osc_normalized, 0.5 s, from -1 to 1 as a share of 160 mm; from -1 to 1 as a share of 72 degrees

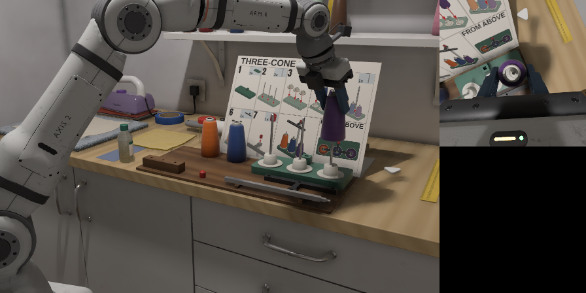R 562 -518 200, 39 -29 -87, -60 -80 0, 44. Camera -450 -511 421, 92 24 -31, 25 -97 -1

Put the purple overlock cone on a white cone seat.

[-0.001, 0.002, -0.381, 0.000, 0.000, 0.000, 0.37]
